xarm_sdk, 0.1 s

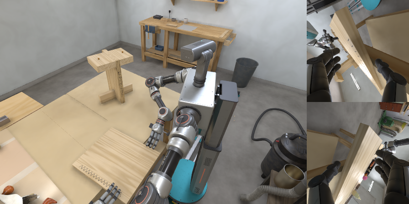R 280 202 42, 19 82 -54, -32 58 75, 88, tips 0 -54 145, 23 52 147, 0 52 147, -23 52 147. L 388 560 39, 0 -91 -42, 58 34 -74, 88, tips 0 54 145, 23 -52 147, 0 -52 147, -23 -52 147. Base. Camera 56 864 996, 22 -73 -64, -96 -30 0
right.set_servo_cartesian([280.5, 202.3, 41.5, 125.8, 22.1, -178.2])
right.set_gripper_position(595)
right.move_thumb(0.0, -53.8, 144.7)
right.move_index(23.0, 52.2, 146.6)
right.move_middle(0.0, 52.2, 146.6)
right.move_ring(-23.0, 52.2, 146.6)
left.set_servo_cartesian([388.0, 560.4, 39.4, -119.5, 32.2, 163.5])
left.set_gripper_position(594)
left.move_thumb(0.0, 53.6, 145.4)
left.move_index(23.0, -52.3, 146.7)
left.move_middle(0.0, -52.3, 146.7)
left.move_ring(-23.0, -52.3, 146.7)
base.move(0.0, 0.0, 0.0)

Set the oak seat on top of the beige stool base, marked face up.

right.set_servo_cartesian([281.2, 211.2, 27.3, 121.2, 27.7, -178.6])
right.set_gripper_position(596)
right.move_thumb(0.0, -53.4, 145.1)
right.move_index(23.0, 52.4, 146.6)
right.move_middle(0.0, 52.4, 146.6)
right.move_ring(-23.0, 52.4, 146.6)
left.set_servo_cartesian([387.8, 551.0, 26.8, -116.0, 32.4, 159.4])
left.set_gripper_position(596)
left.move_thumb(0.0, 53.9, 145.3)
left.move_index(23.0, -52.5, 146.7)
left.move_middle(0.0, -52.5, 146.7)
left.move_ring(-23.0, -52.6, 146.7)
